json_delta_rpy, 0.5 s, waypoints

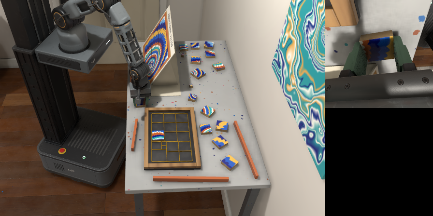R 461 -135 840, 0 0 -100, -90 -44 0, 47. Base. Camera 921 -1235 2007, -21 67 -71, 95 31 1

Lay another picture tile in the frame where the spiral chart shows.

{"arm": {"position": {"x": 0.8, "y": -0.1, "z": 42.6}, "grip": 0.44}}
